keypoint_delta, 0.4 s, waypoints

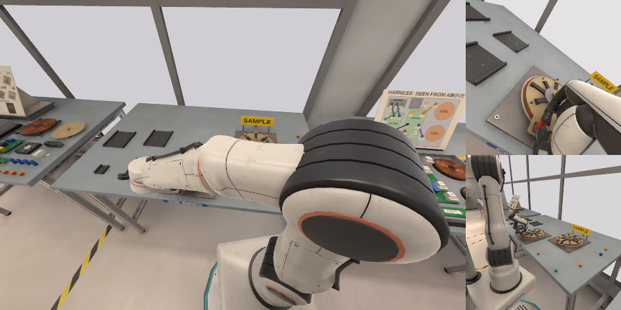R -220 586 373, -1 100 -1, 14 1 99, 2, tips 24 50 154, 26 81 157, 9 64 89, -14 61 79, -31 59 72. Base. Head -8 47. Camera 630, 0 73 68, 100 0 0

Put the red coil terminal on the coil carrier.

R501509501500499504499499495t501514494i502486493m500500500r500500500l501499501 B500500501 E501500
